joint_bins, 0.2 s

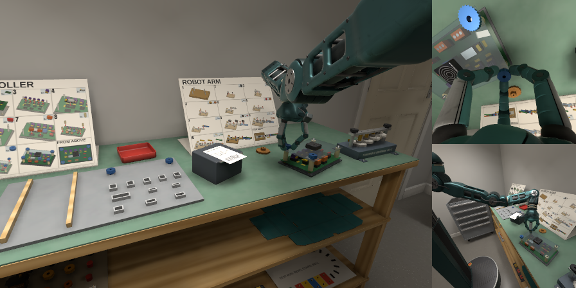R joints 24 58 38 -39 -108 -78, 555 -282 73, 0 0 -100, 70 71 -1, 22, tips 0 -19 152, 17 10 152, -17 10 152. Torso joints 676. Base. Camera -7 290 365, 83 -43 -36, -45 -89 3

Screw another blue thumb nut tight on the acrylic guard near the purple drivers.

128 125 134 128 130 120 40 128 126 129 129 128 128 127 128 128 128 128 128 128
